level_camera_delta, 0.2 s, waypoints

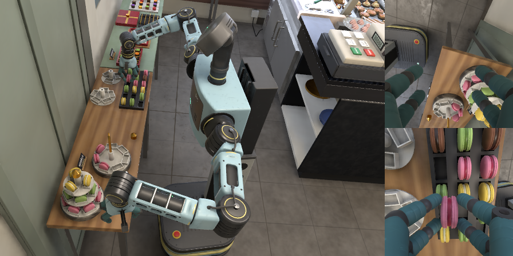R -212 1099 1361, 0 100 0, 100 0 -5, 17, tips 18 -16 131, 19 17 131, -19 17 131, -19 -17 131. L -120 961 511, -6 98 20, -96 0 -28, 63, tips 19 40 131, 19 -40 131, -19 -40 131, -19 40 131. Base. Camera 1203, 8 73 68, 99 -11 0

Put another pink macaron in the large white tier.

R523467421499514500485t500503499i500495498m500495498r500504499 L500500500500500500500t500500500i500500500m500500500r500500500 B500500500
